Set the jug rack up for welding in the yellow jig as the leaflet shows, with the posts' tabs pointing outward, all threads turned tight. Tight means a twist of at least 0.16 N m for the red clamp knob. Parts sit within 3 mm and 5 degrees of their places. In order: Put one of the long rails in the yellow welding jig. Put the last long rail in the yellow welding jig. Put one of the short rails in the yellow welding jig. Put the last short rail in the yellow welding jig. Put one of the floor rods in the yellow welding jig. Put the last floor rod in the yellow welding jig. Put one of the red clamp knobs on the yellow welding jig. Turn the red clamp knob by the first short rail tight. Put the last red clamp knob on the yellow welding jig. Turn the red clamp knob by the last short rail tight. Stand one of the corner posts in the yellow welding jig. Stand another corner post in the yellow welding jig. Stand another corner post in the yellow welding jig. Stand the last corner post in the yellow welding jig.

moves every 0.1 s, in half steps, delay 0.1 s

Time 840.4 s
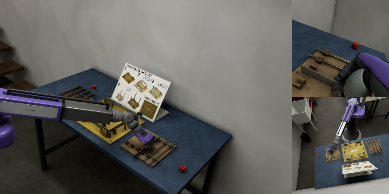C530 R529769577525592531578500437003t515539621i521559622m504555623r487555620l473570608e470718569

Rt503526486i499483494m501496496r501496499l500490500
Rt503523488i499487495m500494497l500489500
Rr501496498l500489499
Ri500486495r500495498l500491499
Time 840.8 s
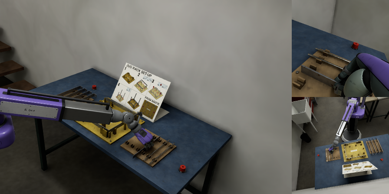C530 R529769577525592531578500437000t516542620i520555621m504555622r488554620l472561608e470718570

hold
Rm501494497r500496498l501498500
hold
hold
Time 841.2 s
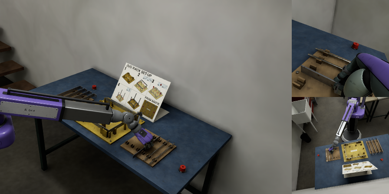C530 R529769577525592531578500437000t516541621i523553621m504554622r487553619l472553607e470718569

R498470499
R497444501
R486434511
R471442524
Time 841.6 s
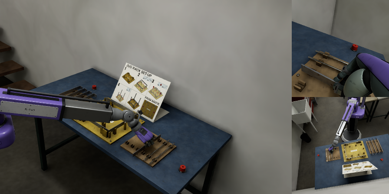C530 R529764577525592531578500437000t516541621i523553621m505554622r487553619l473553607e469714570

R450452547
R431458563500498500500
R419462575
R418466577498498499500
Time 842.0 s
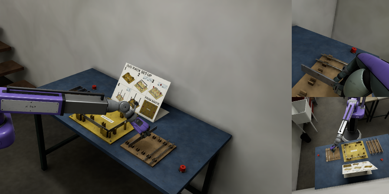C530 R521755586525592531578500437000t516541621i523553621m505554622r487553619l473553607e461705576

R418468579498498499500
R418470577500496500500
R416472578
R418476579
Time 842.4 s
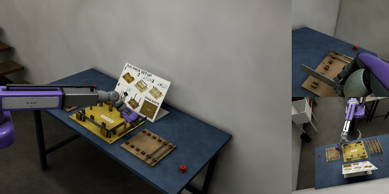C530 R504749601526592530579499438000t516541621i523553621m505554622r487553619l473553607e445700589

R418482579499498502500t502524488i497488495r501497499
R418484579499496502500
R415486580500496500500
R416488578
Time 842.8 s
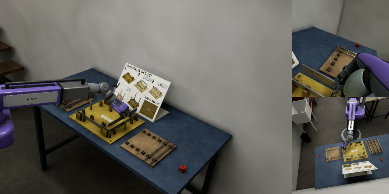C530 R488745617525592530580499439000t516541621i522554621m505554622r488553619l473553607e431697602

R416492578500498500500
R415494580500496500500
R417496581
R416496578500496500500
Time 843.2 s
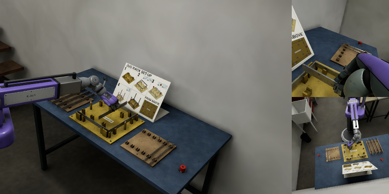C530 R471744634525592531581498441000t516541621i522554621m505554622r488553619l473553607e416696614

R416496578
R416496578
R415496580499498502500
R418498579499496502500
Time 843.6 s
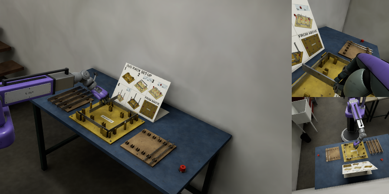C530 R454744650525592531581497442000t516541621i522554621m505554622r488553619l473552607e402696627

R422500574500496500500
R427504568
R444512549500498500500
R466518531
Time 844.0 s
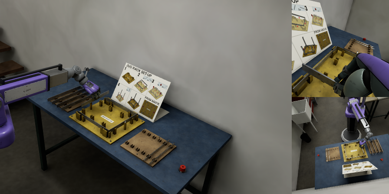C530 R438744665525592531582496443000t516541621i522554621m505554622r488553619l473552607e389697640

R485514513
hold
hold
hold
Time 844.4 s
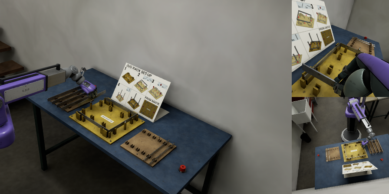C530 R434747670525592531583496444000t516541621i522554621m505554622r488553619l473552607e385699644

hold
hold
R500498496
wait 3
R501512498501504498500
R501528498503506497500
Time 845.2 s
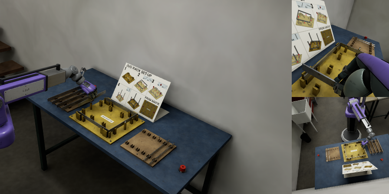C530 R434747669525592531583497444000t516541621i522554621m505554622r488553619l473552607e385699644

R499538497503506497500
R499536497t503524487m500495498
R499522497
R499508497
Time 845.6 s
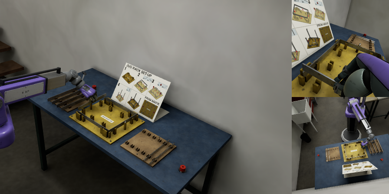C530 R434755669527591531581496441000t516541621i522554621m505554622r488553619l473552607e385706645

R498498495
R496498494
R496496494
R496498494
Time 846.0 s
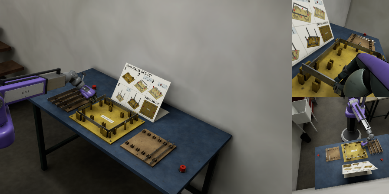C530 R433756669527591531581496441000t516541621i522554621m505554622r488553619l473552607e385707644

R498500495499500502500
R499502497497500503500
R501504498496500505500
R501504498496500505500
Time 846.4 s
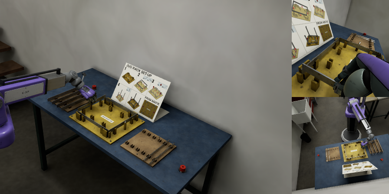C530 R433756668526592530581496441000t516541621i522554621m505554622r488553619l473552607e385707644

R501502498497500503500
hold
R500498500
R502496501
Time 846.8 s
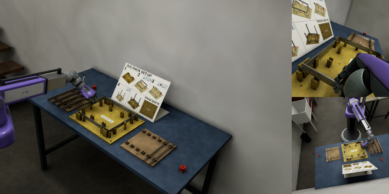C530 R433757669525593528581497441000t516541621i522554621m505554622r488553619l473552607e386707645

hold
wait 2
R499500497
R499504497498500499500
R498508499
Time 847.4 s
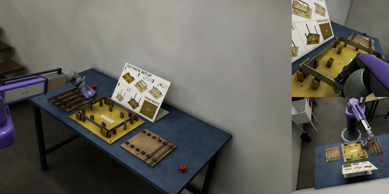C530 R434757669525593528581497441000t516541621i522554621m505554622r488553619l473552607e386708646

R498510499
R501510498
R501508498
R499508497
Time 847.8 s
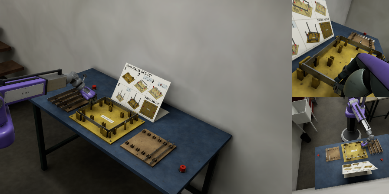C530 R433760669525593528581496441000t516541621i522554621m505554622r488553619l473552607e386710646

R499508497
R499506497
hold
hold
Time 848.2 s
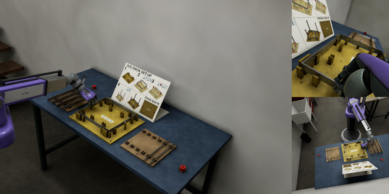C530 R433762669525593528581496441000t516541621i522554621m505554622r488553619l473552607e386712647

Rt502519491i499491497m500496498r500498499
R501498498t500507497i500497499m500499499r500499500
Rt500499500i500501500m500501500r500501500
Rl500501500
Rt500499500i500501500m500501500r500501500l500502500
Rm500501500r500502500
Rt500498500i500503501m500503500r500503500l500504501
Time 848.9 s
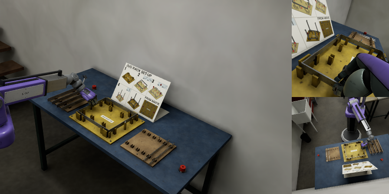C530 R433762669525593528581496441002t516539621i522556621m505555622r488554619l473554607e386711647

Rt500494500i500507501m500505500r500507500l501503500
Rt499494500i499507501m500505500l499508501
Rt499496501i499504501r500505500l499506500
R499484497t499499501l499506500
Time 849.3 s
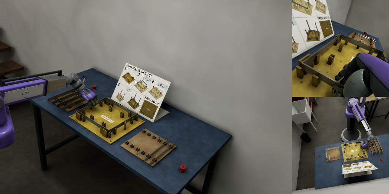C530 R433762669525593528581496441013t516534621i521562623m505560622r488560619l473560608e386712647

R499462497i500499500
R499450497l500502500
R501450498
R501464498
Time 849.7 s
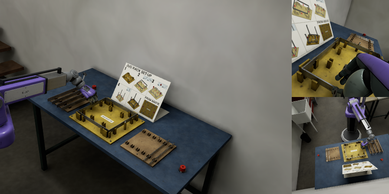C530 R433755669525593528581496441013t515533622i521562623m505561622r488562619l473564607e386707646

hold
hold
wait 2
Rt500495501i500507501m500498499r500499500
Rt499481503i498522501m500489492r500492497l501495499
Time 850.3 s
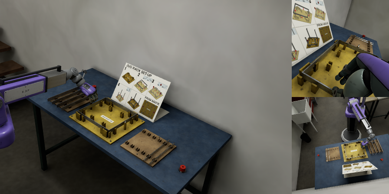C530 R433752669525593528581496441013t515533622i521562623m505561622r488562619l473564608e386703646

Rt499467502i496534498m501480477r502477481l505482492
Rt500465499i495534495m501480470r503472466l508473478
Rt501473497m501487476r503481467l507476471
Rm501494487r501492477l504487476
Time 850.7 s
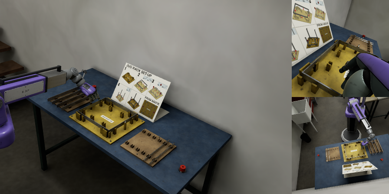C530 R433752669525593528581496441048t514505625i518593622m505542603r489540603l477547600e386703646

Rm501498494r501498490l503495485
Rm501499496r500499496
Rr500499498l502498496 B502500500
B510498500
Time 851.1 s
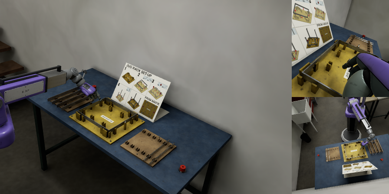C530 R433752669525593528581496441064t515491622i516603619m506537589r491532579l481534576e386703646

R501498498l502499497 B523496500
B535494500
B544493500
B547492500
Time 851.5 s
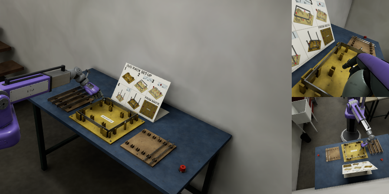C530 R442751672525593528581496441064t515490622i516603619m507537587r491531578l481532573e394703649

Rl501500499 B543493501
B533495501
B521497500
Rl501501499
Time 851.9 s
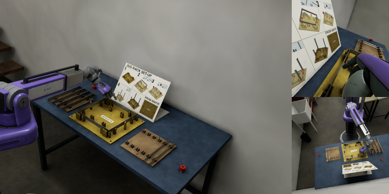C530 R460752679525593528581496441064t515490622i516603619m507537587r491531578l481532572e411703656

hold
hold
Rl501500499
hold
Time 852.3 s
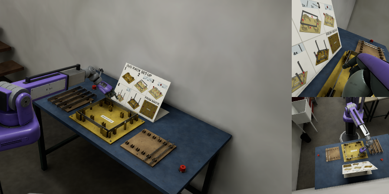C530 R461751679525593528581496441064t515490622i516603619m507537587r491531578l481532571e413703656

hold
hold
R518496475499500502500t500503500i500498501
R539496450497500503500t500506500i500495502
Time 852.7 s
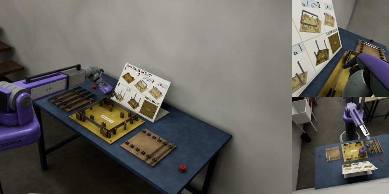C530 R461752679525593528581496441064t515490622i516603619m507537587r491531578l481532571e413703656

R557496425496502505500t500509500i500492502
R566496414496502505500t499511500i499490503
R571496407496502505500t500510498i499490499
R572498406494502504500t500511490i499491495
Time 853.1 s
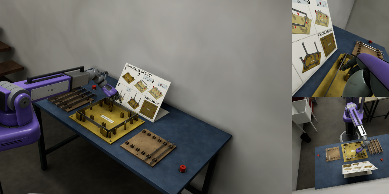C530 R471751667522594525581497441052t515499622i516595621m507536587r491531578l481532571e422702646

R572498406494502504500t500511487i500491490
R572498406493502506500t500509487i501491486
R572498406493502506500t501509492i502490489
R572500406494502504500t502509494i502490493
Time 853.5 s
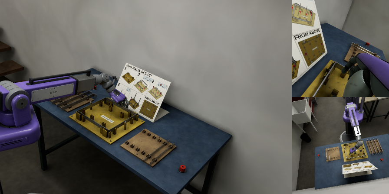C530 R485751648519596521580497440032t515513610i515583612m507536587r491531578l481532571e435701632

R570502405494502504500t502510496i502490497
R568504406496502505500t501510498i500494499
R569506404496502505500t500504499i500495500
R567508403494502504500t500503500i500495500
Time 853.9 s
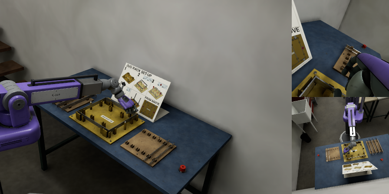C530 R499752630515597518580498440015t517524604i517571605m507536587r491531578l481532571e448700619

R567510403494502504500
R564512404494504504500
R565514402494504504500t500501500
R565514402494502504500t500501499i501496499m500500499r500500499l501500499
